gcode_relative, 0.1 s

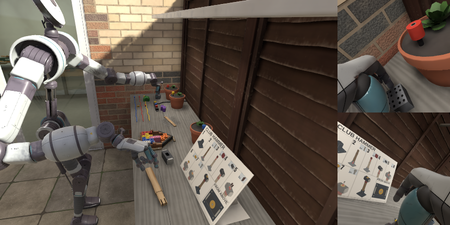R 518 -600 950, 37 -28 -88, 76 -46 47, 36, tips 22 19 153, 22 96 155, 8 54 93. L 764 754 804, 1 2 -100, -38 -93 -2, 40, tips 22 -16 153, 21 -99 154, 9 -54 93. Base. Camera 453 -1340 1571, 19 89 -42, 98 -20 2

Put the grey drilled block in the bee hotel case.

T1 G91 G1 X0.0 Y0.0 Z0.0 A0.0 B0.0 C0.0 S35.9
T2 G91 G1 X0.0 Y0.0 Z0.0 A0.0 B0.0 C0.0 S33.0
